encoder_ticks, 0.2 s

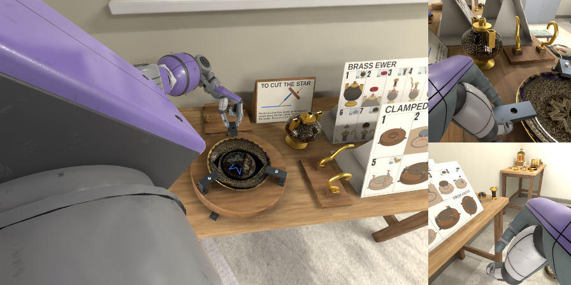R joints 46 83 -62 129 3 -33 119, 440 -237 205, 35 50 -79, 93 -31 21, 8, tips 15 30 124, 16 63 126, 6 43 74, -10 40 66. L joints 51 59 -39 41 124 -82 -54, 413 439 111, -28 -54 -79, -89 46 1, 8, tips 15 -30 124, 15 -62 126, 6 -45 63, -10 -42 56. Torso joints 508. Base. Head 56 50. Camera 82 64 598, 36 53 -77, 83 -56 0
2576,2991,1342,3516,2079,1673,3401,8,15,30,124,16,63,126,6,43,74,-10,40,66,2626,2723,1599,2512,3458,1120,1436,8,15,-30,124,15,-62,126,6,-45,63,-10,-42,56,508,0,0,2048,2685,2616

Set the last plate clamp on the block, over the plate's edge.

2576,2991,1342,3515,2079,1673,3401,9,15,30,124,16,63,126,6,43,74,-10,40,65,2633,2706,1597,2481,3449,1115,1418,0,20,-70,104,23,-24,105,6,-45,63,-10,-42,56,508,0,0,2048,2685,2616
